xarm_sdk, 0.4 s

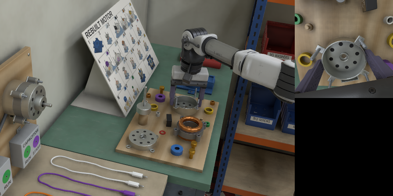R 657 57 40, 0 0 -100, 98 18 0, 81. Camera 635 1193 737, 11 -84 -53, -98 -18 8
arm.set_servo_cartesian([656.9, 57.3, 40.3, 179.9, -0.1, 100.6])
arm.set_gripper_position(628)

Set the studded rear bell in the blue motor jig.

arm.set_servo_cartesian([656.2, 47.4, 70.2, 180.0, -0.1, 92.5])
arm.set_gripper_position(564)
